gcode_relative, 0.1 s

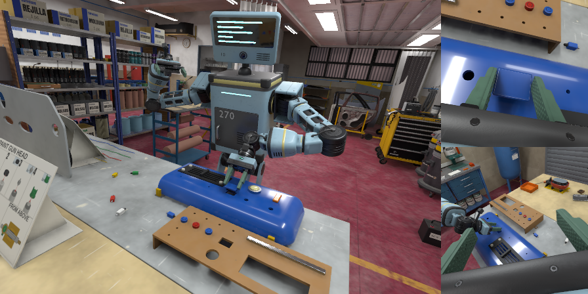R 345 -220 451, 57 77 -29, 81 -58 5, 110. L 453 192 63, 75 0 -67, 0 -100 -1, 49. Base. Camera 1153 510 479, -83 -46 -33, -50 86 8

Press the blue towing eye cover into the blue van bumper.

T2 G91 G1 X0.7 Y-0.3 Z-0.7 A0.0 B0.0 C0.0 S38.6
